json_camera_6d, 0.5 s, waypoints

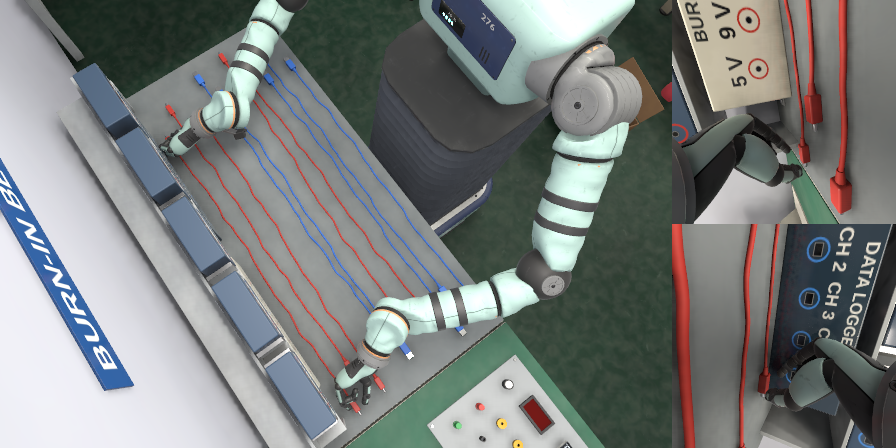R -384 -191 1150, -65 -21 73, -56 78 -28, 11, tips 13 23 105, 13 56 105, 5 37 62. L 41 360 1005, 20 88 44, 95 -28 14, 11, tips 12 -23 105, 13 -56 106, 5 -37 62. Base. Camera 1094, 1 -26 -97
{"right": {"position": [-0.384, -0.191, 1.150], "rotation": [0.508, 0.591, 0.627, -0.561, 0.779, -0.280], "gripper": 0.011, "thumb": [0.013, 0.023, 0.105], "index": [0.013, 0.056, 0.105], "middle": [0.005, 0.037, 0.062]}, "left": {"position": [0.041, 0.360, 1.005], "rotation": [-0.247, -0.388, 0.888, 0.948, -0.285, 0.140], "gripper": 0.011, "thumb": [0.012, -0.023, 0.105], "index": [0.013, -0.056, 0.106], "middle": [0.005, -0.037, 0.062]}, "base": [0.000, 0.000, 0.000]}

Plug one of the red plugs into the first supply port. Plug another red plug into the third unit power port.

{"right": {"position": [-0.384, -0.188, 1.165], "rotation": [0.508, 0.591, 0.626, -0.560, 0.779, -0.281], "gripper": 0.002, "thumb": [0.013, 0.029, 0.105], "index": [0.013, 0.049, 0.106], "middle": [0.005, 0.036, 0.062]}, "left": {"position": [0.034, 0.366, 1.022], "rotation": [-0.248, -0.388, 0.888, 0.949, -0.283, 0.141], "gripper": 0.001, "thumb": [0.012, -0.030, 0.105], "index": [0.013, -0.049, 0.106], "middle": [0.005, -0.037, 0.062]}, "base": [0.000, 0.000, 0.000]}
